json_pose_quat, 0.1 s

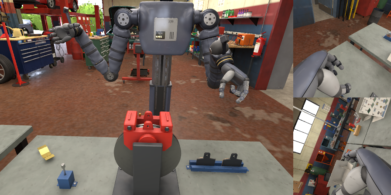R 323 -448 538, 76 64 13, 65 -72 -24, 96, tips 15 -12 123, 21 106 124, 4 106 125, -13 107 122, -28 104 102. L 533 224 330, 56 -39 -73, -45 -88 13, 24, tips 15 -19 124, 15 -74 125, 6 -43 74, -10 -40 66, -22 -39 59. Base. Camera 1110 -53 568, -92 -4 -40, -5 100 2
{"right": {"position": [0.323, -0.448, 0.538], "rotation": [0.341, -0.644, -0.147, -0.669], "gripper": 0.096, "thumb": [0.015, -0.012, 0.123], "index": [0.021, 0.106, 0.124], "middle": [0.004, 0.106, 0.125], "ring": [-0.013, 0.107, 0.122], "little": [-0.028, 0.104, 0.102]}, "left": {"position": [0.533, 0.224, 0.330], "rotation": [0.142, 0.909, -0.197, 0.338], "gripper": 0.024, "thumb": [0.015, -0.019, 0.124], "index": [0.015, -0.074, 0.125], "middle": [0.006, -0.043, 0.074], "ring": [-0.010, -0.040, 0.066], "little": [-0.022, -0.039, 0.059]}, "base": [0.000, 0.000, 0.000]}

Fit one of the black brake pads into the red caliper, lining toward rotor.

{"left": {"position": [0.527, 0.235, 0.304], "rotation": [0.118, 0.940, -0.160, 0.277], "thumb": [0.015, -0.019, 0.125], "index": [0.015, -0.074, 0.126], "ring": [-0.010, -0.040, 0.065], "little": [-0.021, -0.039, 0.060]}}
